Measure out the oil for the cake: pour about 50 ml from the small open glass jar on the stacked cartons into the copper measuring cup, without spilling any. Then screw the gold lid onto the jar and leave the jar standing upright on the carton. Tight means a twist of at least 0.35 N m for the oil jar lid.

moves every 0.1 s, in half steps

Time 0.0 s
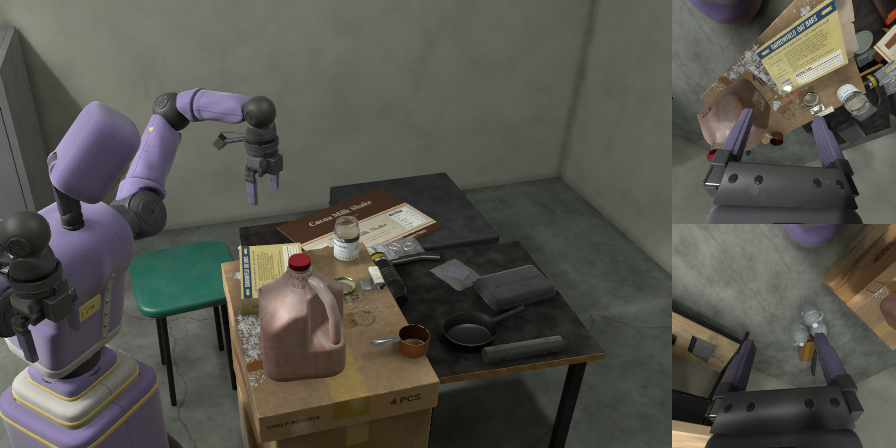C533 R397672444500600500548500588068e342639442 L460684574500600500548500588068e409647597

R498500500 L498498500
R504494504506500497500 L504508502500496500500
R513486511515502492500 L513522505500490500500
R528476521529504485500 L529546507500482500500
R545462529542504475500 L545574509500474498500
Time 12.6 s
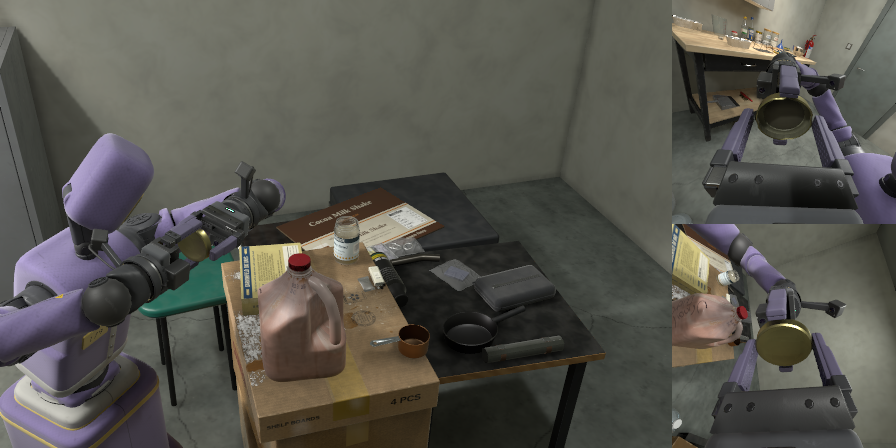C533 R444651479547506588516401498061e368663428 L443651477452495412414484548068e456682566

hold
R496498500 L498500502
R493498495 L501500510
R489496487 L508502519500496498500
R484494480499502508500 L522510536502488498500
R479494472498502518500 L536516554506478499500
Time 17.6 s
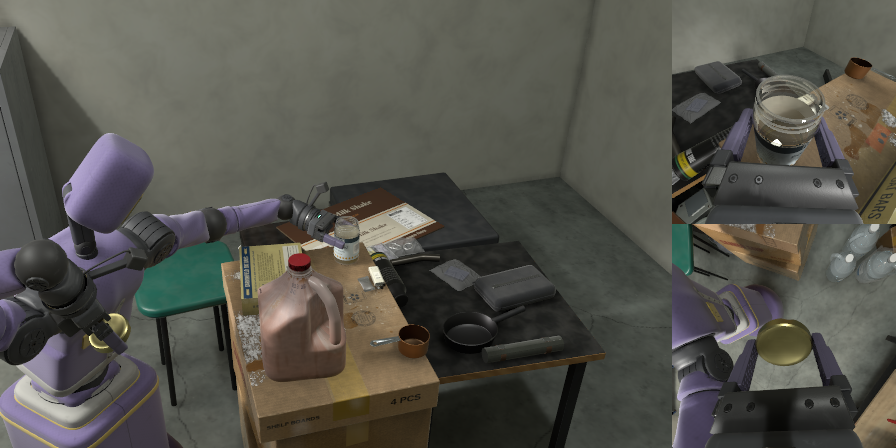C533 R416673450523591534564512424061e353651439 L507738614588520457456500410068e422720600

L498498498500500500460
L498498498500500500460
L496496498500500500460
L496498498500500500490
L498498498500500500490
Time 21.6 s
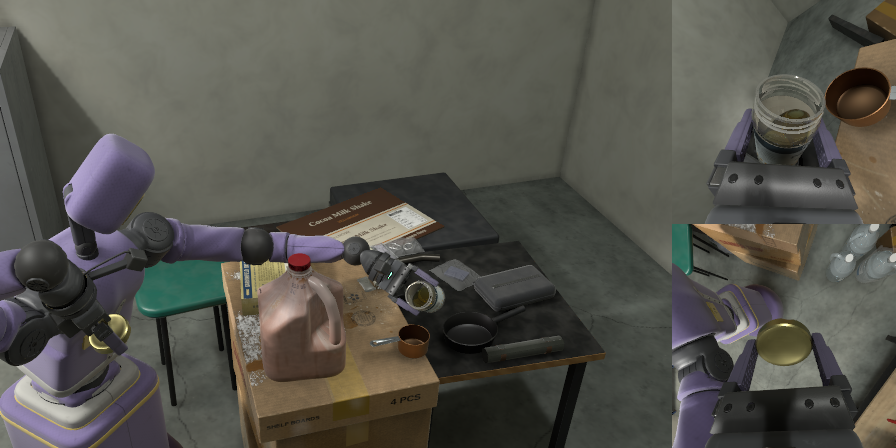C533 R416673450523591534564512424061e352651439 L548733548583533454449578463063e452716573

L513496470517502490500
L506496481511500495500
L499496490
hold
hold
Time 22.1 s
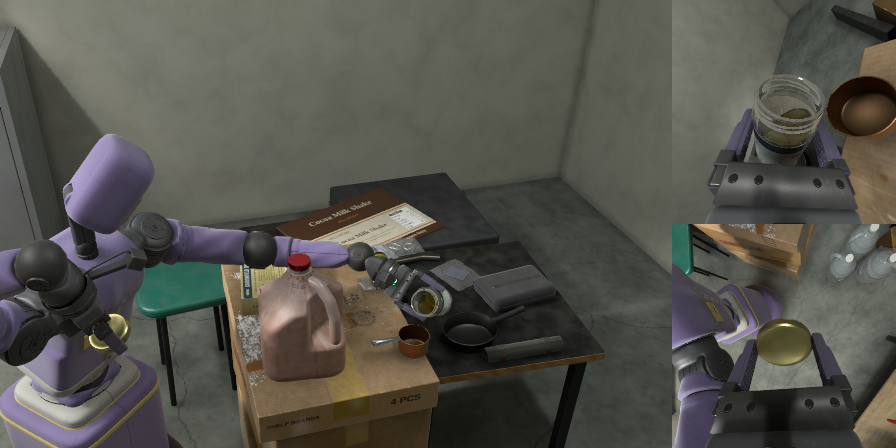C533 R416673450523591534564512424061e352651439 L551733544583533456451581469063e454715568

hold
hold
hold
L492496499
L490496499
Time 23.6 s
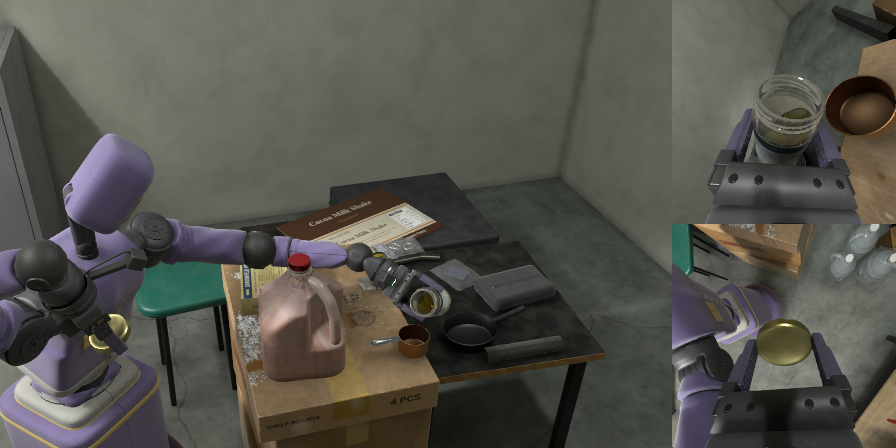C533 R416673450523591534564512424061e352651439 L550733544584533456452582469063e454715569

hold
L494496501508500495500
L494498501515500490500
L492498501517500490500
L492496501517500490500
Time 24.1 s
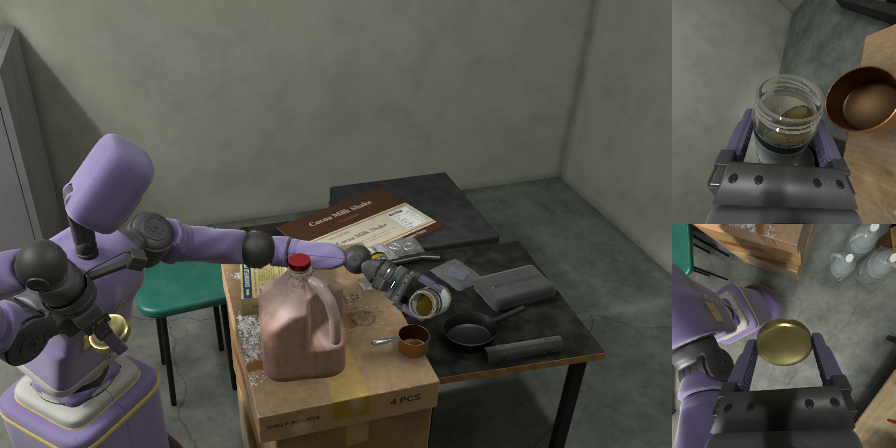C533 R416673450523591534564512424061e352651439 L550733545586532459457587478063e453716571

L492494501519500488500
L492492499519500490500
L492492499517500490500
L492492499515500490500
L494494497513500493500
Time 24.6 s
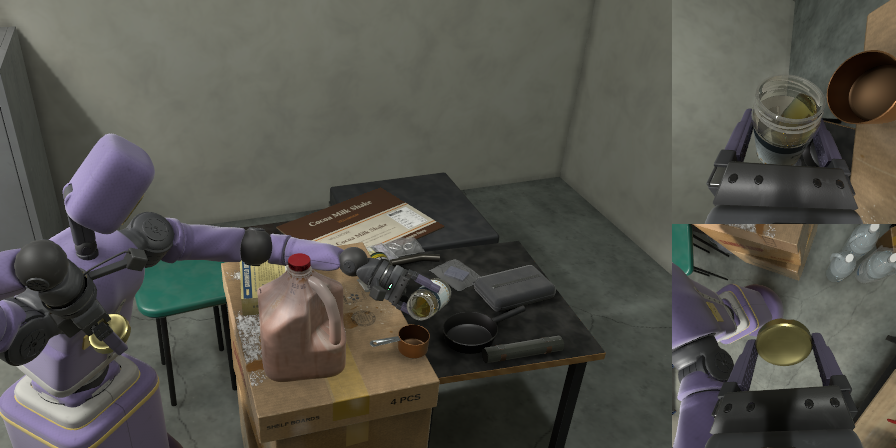C533 R416673450523591534564512424061e352651439 L549733545588531465465593493063e452716573

L494496499509500493500
L494494499507500493500
L494494499508500495500
L494494499508500497500
L494494499506500497500
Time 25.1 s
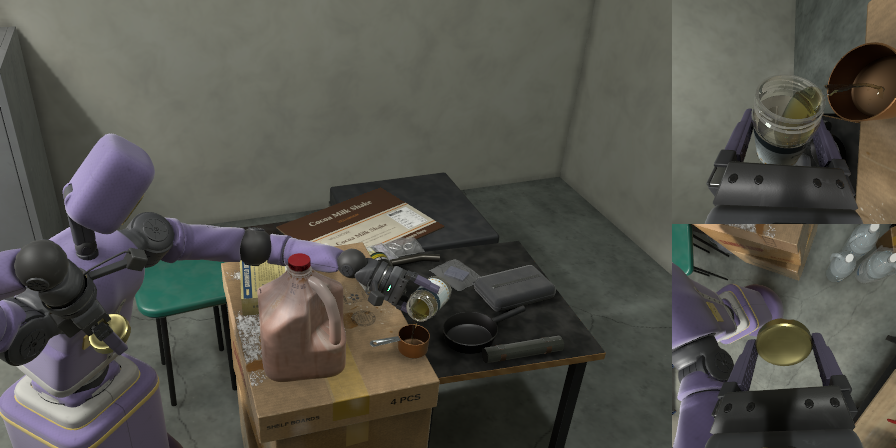C533 R416673450523591534564512424061e352651439 L549732545590529467469595500063e451716574

L494494497506500495500
L494494497506500495500
L494494499506500497500
L494496499506500497500
L494496499504500498500
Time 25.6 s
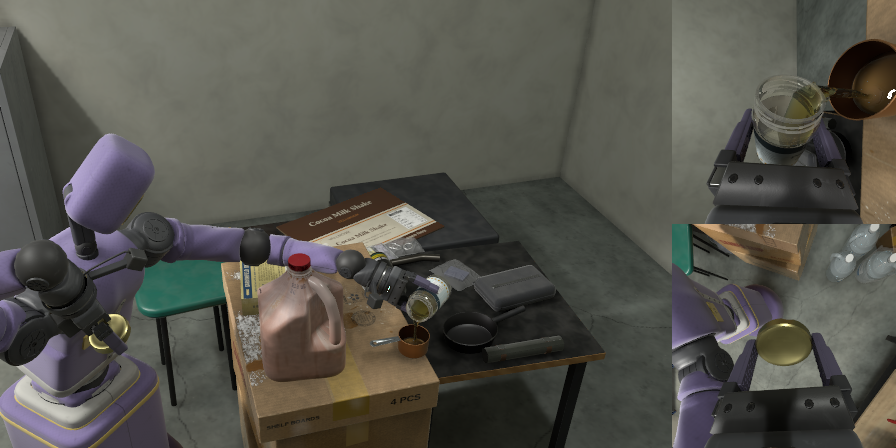C533 R416673450523591534564512424061e352651439 L549732544590528468472596505063e451717574

L496494498504500498500
hold
L494496499502500498500
L494496499504500496500
L494494499
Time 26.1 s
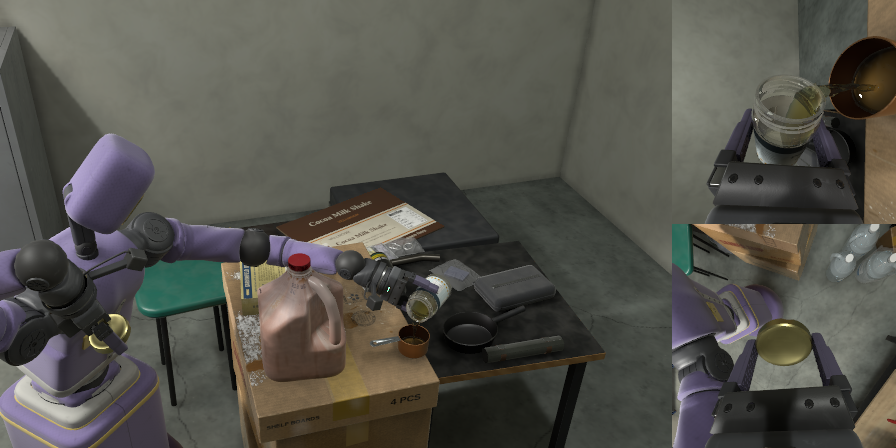C533 R416673450523591534564512424061e352651439 L549731544591527469474596507063e451717574

hold
L494496499502500500500
L496496498
L496496498502500498500
hold
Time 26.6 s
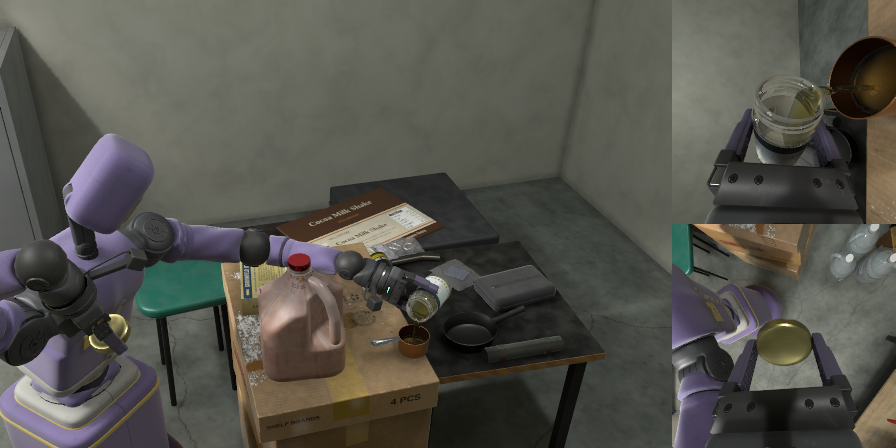C533 R416673450523591534564512424061e352651439 L549731544591527469474596509063e451717574

L494496499502500498500
hold
hold
hold
hold
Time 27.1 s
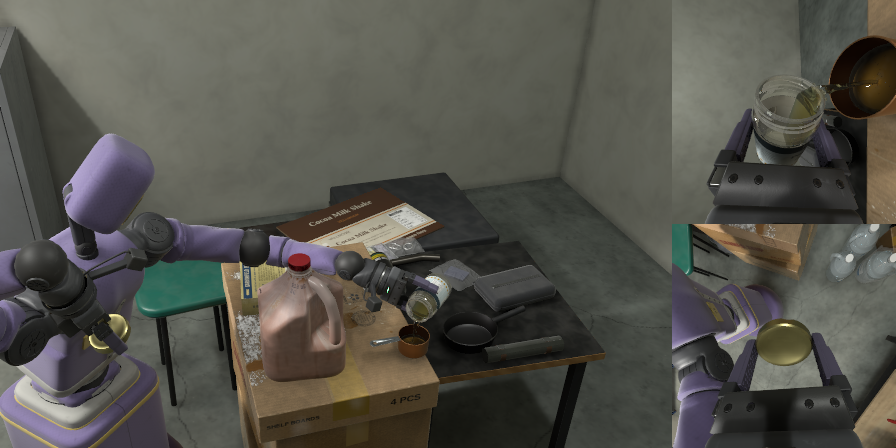C533 R416673450523591534564512424061e352651439 L549731544591527469475596509063e451717574

L494496499502500500500
hold
hold
L496496498
hold
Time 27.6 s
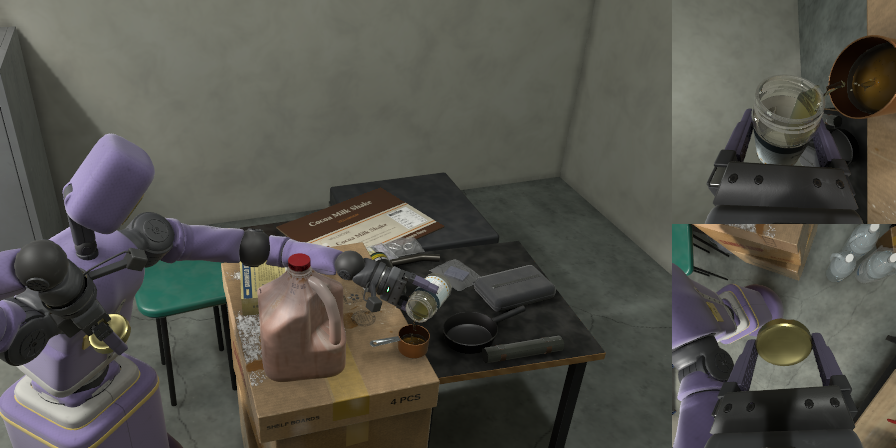C533 R416673450523591534564512424061e352651439 L549731544591527469475596510063e451717574

hold
hold
hold
hold
hold
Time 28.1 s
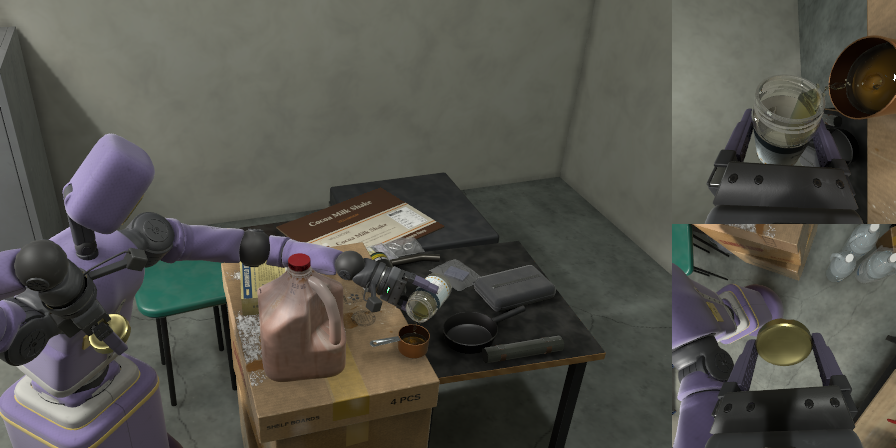C533 R416673450523591534564512424061e352651439 L549731544591527469475596510063e451717574

hold
hold
L496498500494500503500
L496500502487500507500
L496502502483500510500e508488495
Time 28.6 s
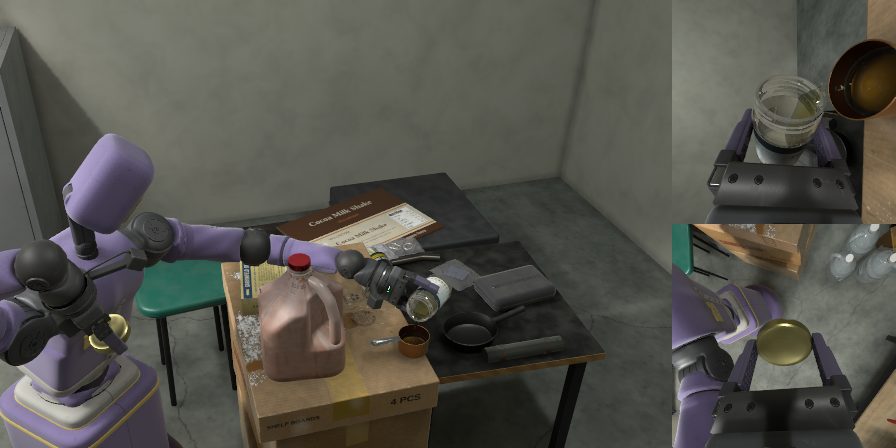C533 R416673450523591534564512424061e352651439 L549732544590529467471596503063e451717574

L496502500479500510500
L496500502477498513500
L496500500477500515500
L496498500477500513500
L494498501477500511500
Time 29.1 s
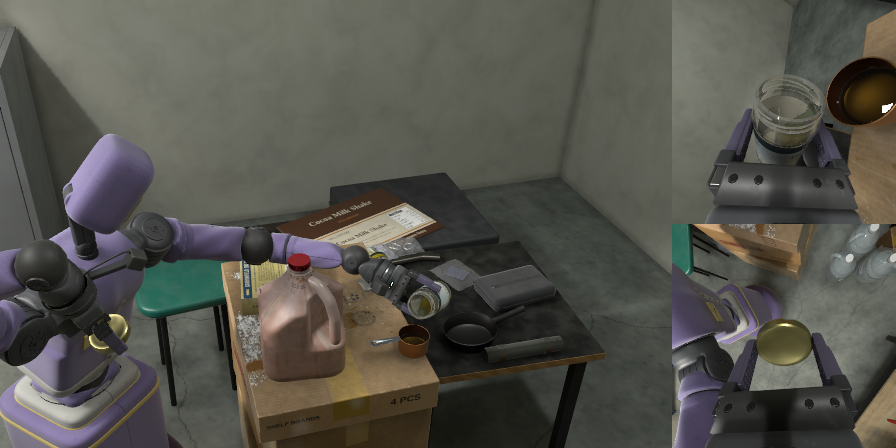C533 R416673450523591534564512424061e352651439 L549733545587532462460590484063e452715573

L494498499481500510500
L496496498485500510500
hold
hold
hold
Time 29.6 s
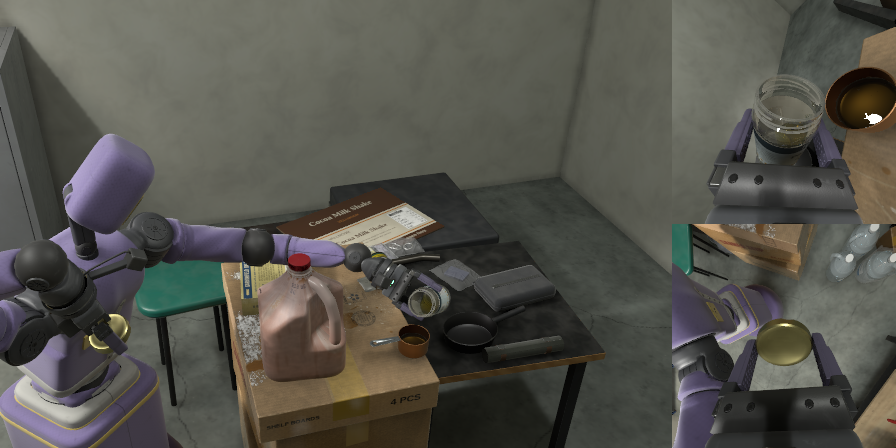C533 R416673450523591534564512424061e352651439 L549733545585533458454585474063e453715572

hold
hold
hold
L490486499496500500500
L486472500492500503500
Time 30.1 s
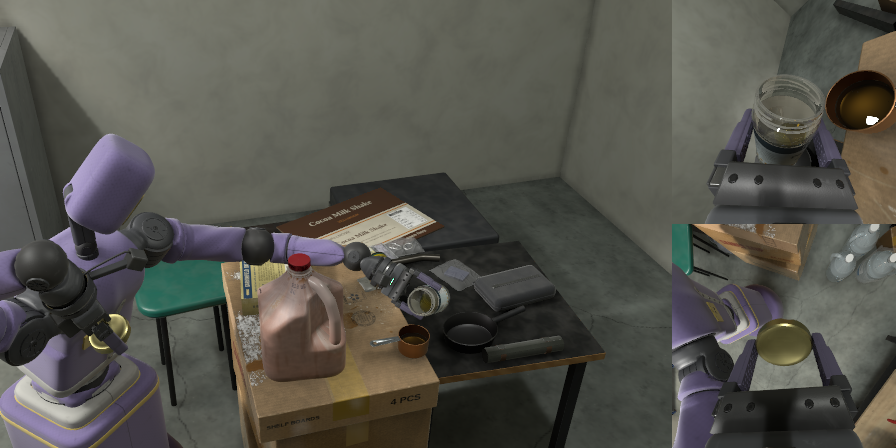C533 R416673450523591534564512424061e352651439 L549731545584532457454584473063e453715572

L478454498491502507500
L467438495485506510500
L459422492479512512500
L453410491477514515500
L446404486475516515500e493466525
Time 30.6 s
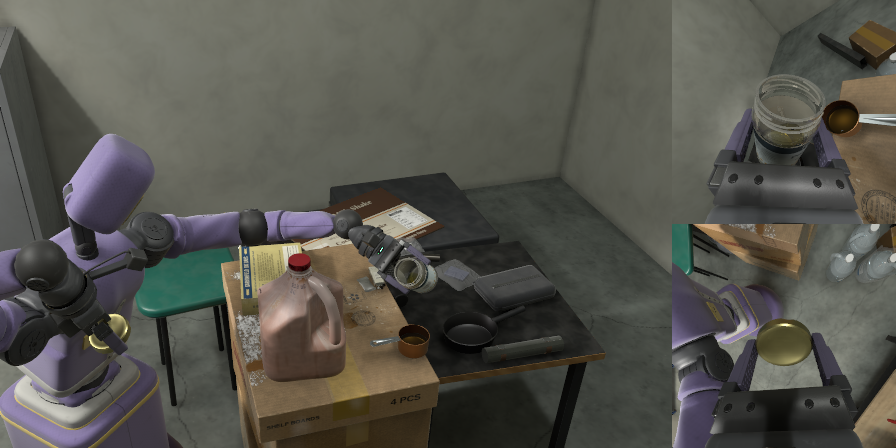C533 R416673450523591534564512424061e352651439 L541715544578534447443574464063e449709581

L442406482476520517500e494466519
L437410479476520519500
L435412475476520521500
L431416471476520521500
L426418468476522523500
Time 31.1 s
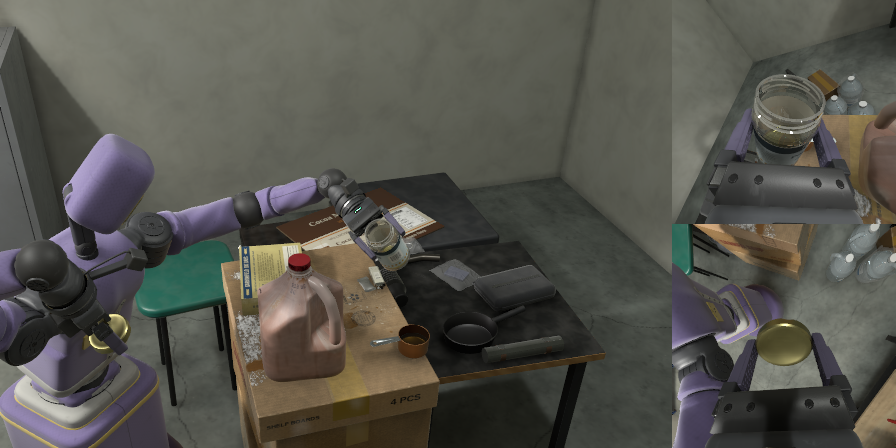C533 R416673450523591534564512424061e352651439 L524691538560532427424553461063e447701587

L422424464477522525500
L419430460477522527500
L417436457479522528500
L413442455481522528500
L408448452485522530500
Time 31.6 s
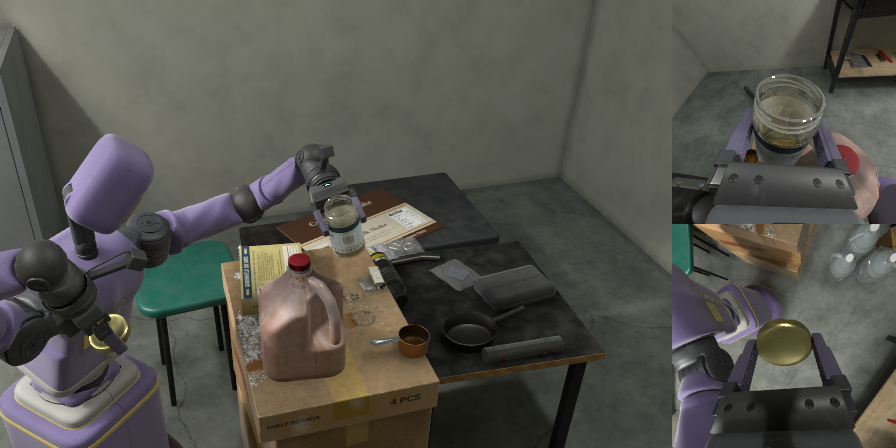C533 R416673450523591534564512424061e352651439 L503673527536528411408523470063e447697587

L408456450491524531500
L408466448497524525500
L405474444502524520500
R498500500 L405484444505524513500
R498502502 L405492442509524507500e514488478
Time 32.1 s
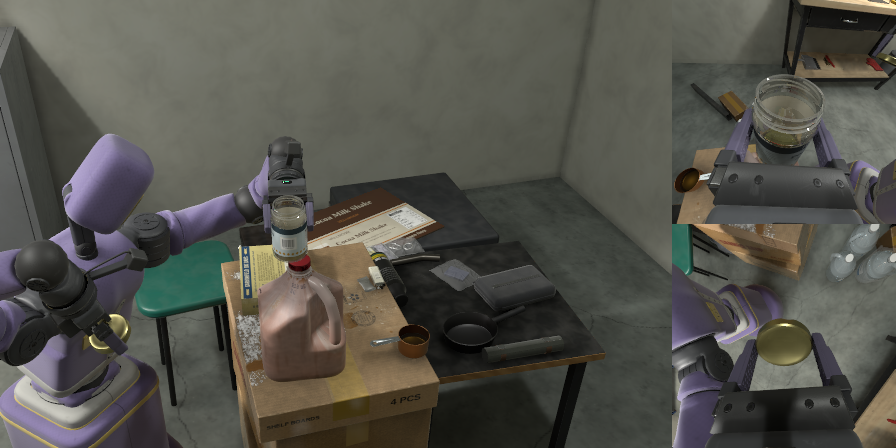C533 R416674450523591534564512424061e352651439 L475665510508533406400500492063e450694582

R499504506 L405500442510524503500e515488474
R497506510 L407506442512526499500e514482476
R500510514 L409514441512526499500e506464485
R500512518e504498498 L411522443512526499500e499458490
R500514522e506502499 L416530445512526499500e502460484
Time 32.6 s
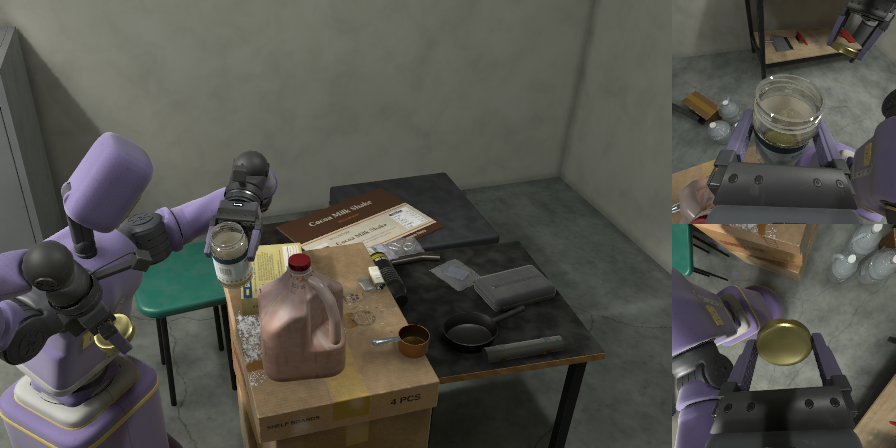C533 R416677454523591534564512424061e352651439 L451670493486544411401500515063e452686578

R500514522e508504497 L420538444512526497500e507464471
R502512522e508504495 L422544444512526497500e512470460
R500514522e509504493 L424548446512526497500e515476450
R500516522 L430554447511526495500e518486444
R503518524 L434560449511528495500
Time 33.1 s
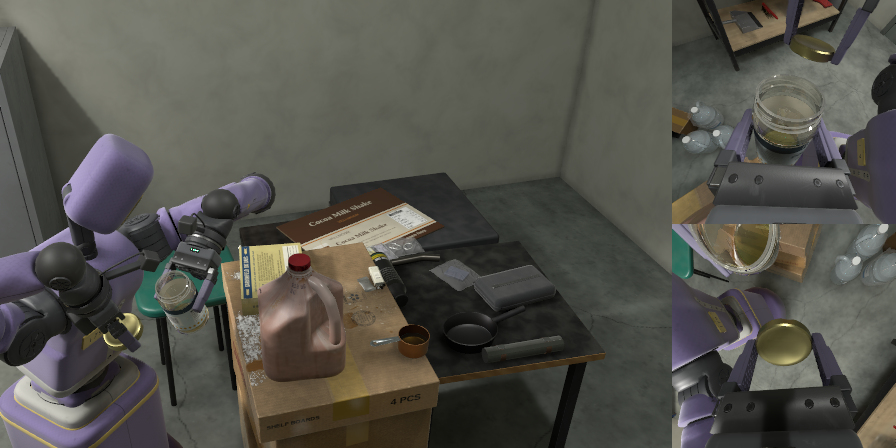C533 R417681459523591534564512424061e352652438 L433682479469553421407500536063e455679567

R504520522 L440564452508526497500
R504522520 L449562457506524497500
R504520516 L460552466504520498500
R501518512 L471542475500514498500
R501512510 L482528484
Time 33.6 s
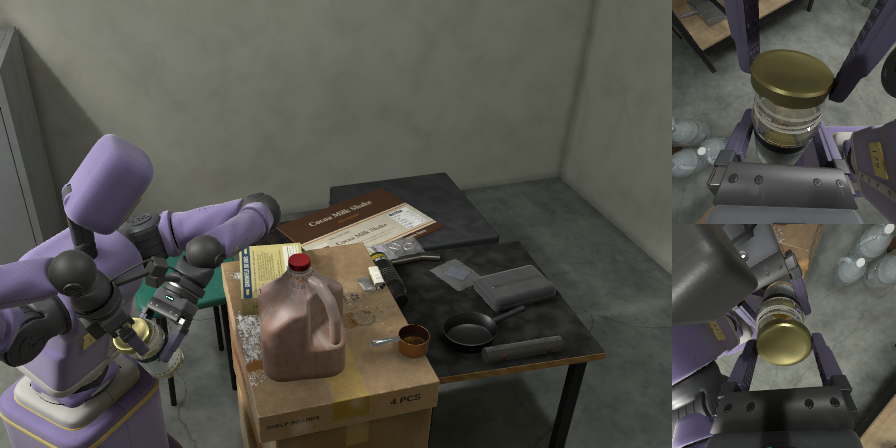C533 R419687464523591534564512424061e353652438 L420699467455558432416500555063e459682552

R501506506 L489514491500502500500
L496504498
R498500502
hold
hold
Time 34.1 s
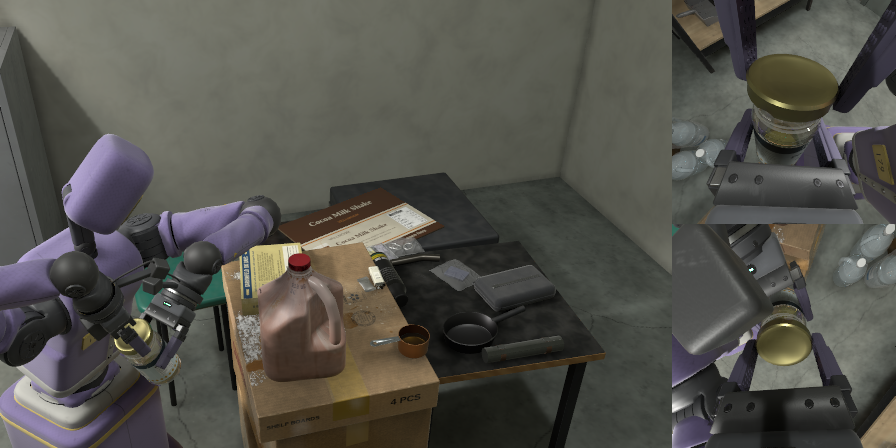C533 R419688464523591534564512424061e353652438 L420701466455558432417500555063e459682551

hold
hold
R500498502
R500498504 L502500504
hold
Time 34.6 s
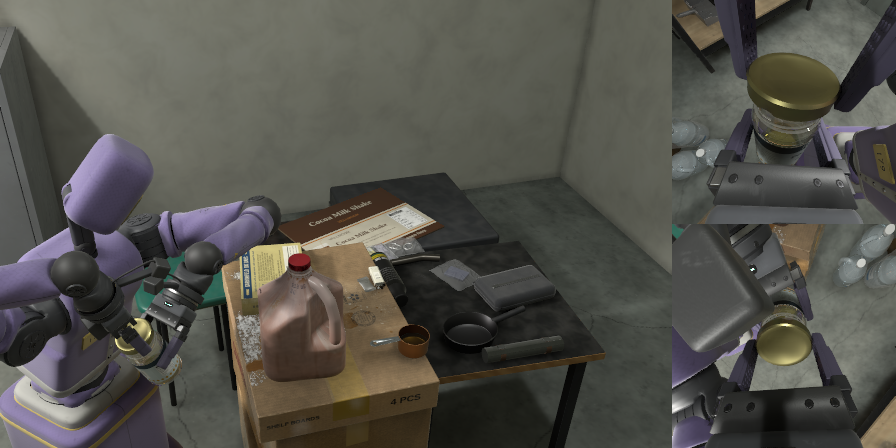C533 R419688465523591534564512424061e353652438 L420701467455558432417500555063e459683551

hold
hold
R498500502500504502500
R500502502503516508500
R500502502507528511500
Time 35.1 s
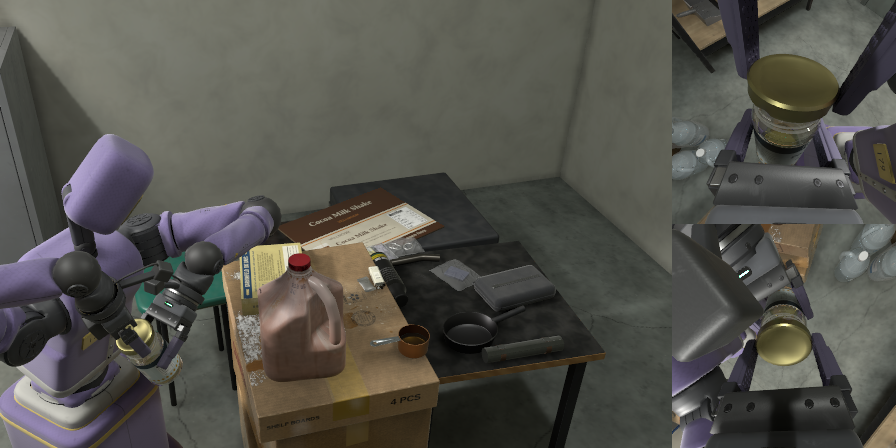C533 R419688465522592534559515421061e353651439 L420701467455558432417500555063e459683551

R498502504507532511500
R498506504507532511500
R500508504507532511500
R500508504507532511500
R502508504507530511500
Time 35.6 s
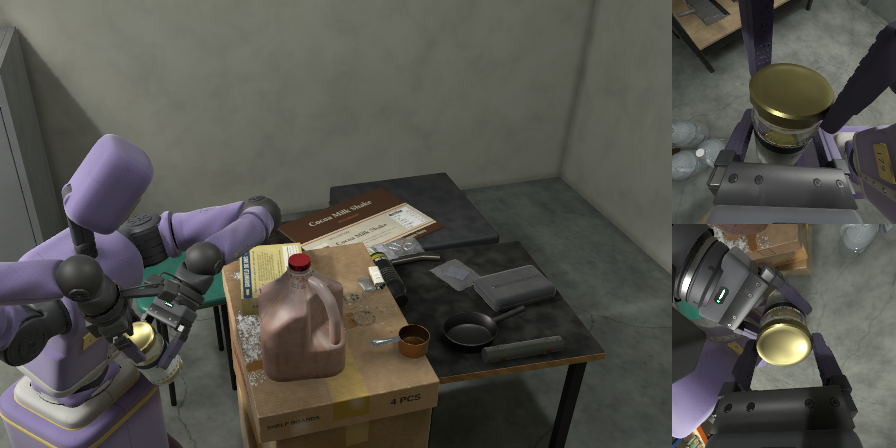C533 R420690465522592534530527408061e353649442 L420701467455558432417500555063e459683551

R502506504507528509500
R500504502505528510500
R498504502505528510500
R498506504507528509500
R498506504505526510500
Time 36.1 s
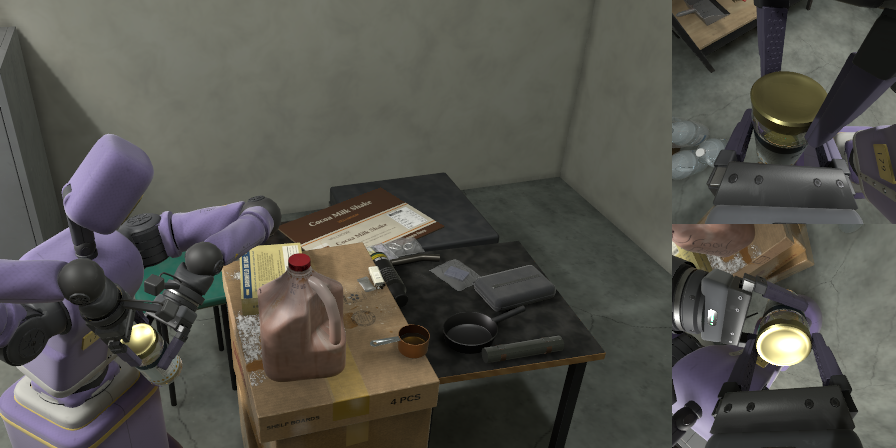C533 R420692466522591534502535406061e353647444 L420701467455558432417500555063e459683551

R498506504505526510500
R500504504505528511500
R500504504505528511500
R500504504505528510500
R500504504507528509500
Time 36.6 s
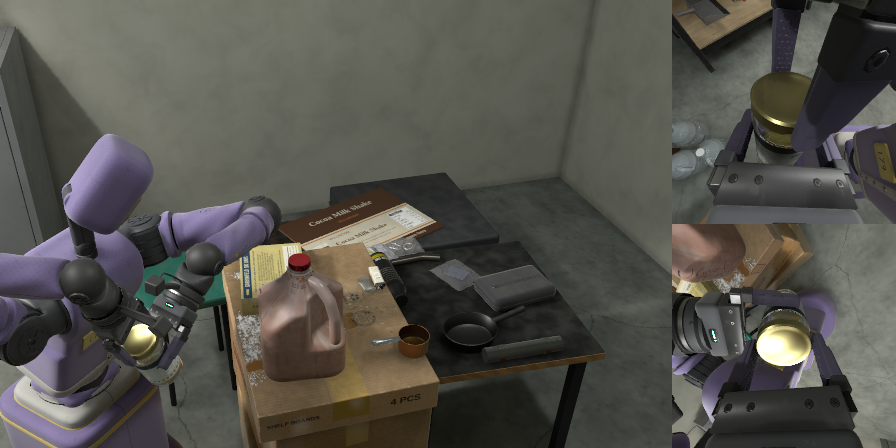C533 R420692466522591534471539413061e353645448 L421701467455558432417500555063e459683551

R500506504507528511500
R502506504505528511500
R500504502505528510500
R500504502507528509500
R498504502507524509500
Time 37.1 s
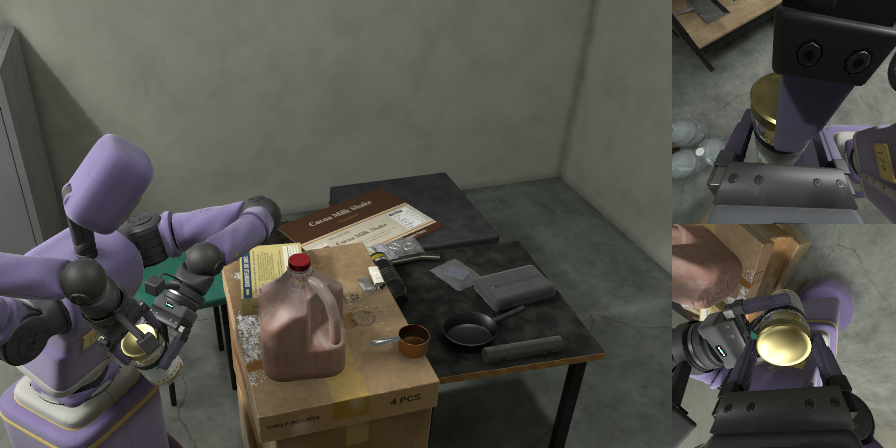C533 R420692466522591534447540426061e353644448 L421701467455559432417500555063e459683551

R498504502502514504500
hold
R500502502500500500500
hold
hold
